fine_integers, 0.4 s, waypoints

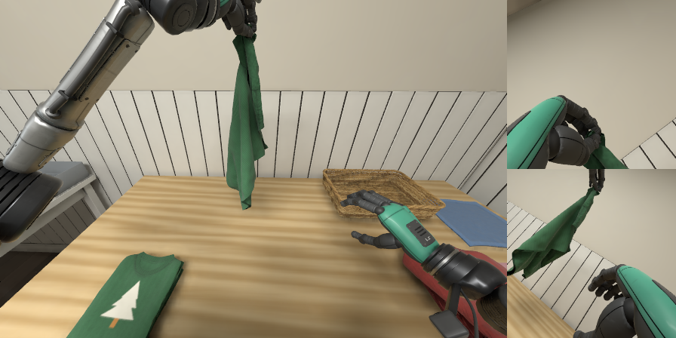R 428 -235 228, 72 36 -60, 54 25 80, 61, tips 15 9 124, 21 85 125, 4 85 125, -13 86 121, -27 87 110. L 600 11 601, 81 -30 -50, -47 17 -87, 0, tips 18 -47 121, 24 -59 126, 5 -56 124, -12 -52 122, -27 -55 109. Base. Head 0 24. Camera 143 -1 533, 86 0 -51, 0 -100 0
42779,-23480,22758,13096,20752,10525,6111,1482,875,12428,2110,8488,12514,396,8484,12472,-1303,8557,12122,-2723,8744,10957,59992,1095,60103,-13217,19030,-10980,0,1834,-4702,12130,2357,-5884,12570,462,-5618,12415,-1227,-5232,12201,-2700,-5452,10941,0,0,0,-9,4210

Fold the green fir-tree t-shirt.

43580,-22880,22558,14547,21636,11361,6142,1487,928,12426,2107,8506,12515,398,8502,12475,-1300,8575,12123,-2714,8742,10957,59393,1295,60503,-11940,20396,-11570,0,1993,-7086,10756,2009,-3930,11735,492,-4910,12079,-1227,-5222,12199,-2712,-5517,10938,-9,0,0,4,4234
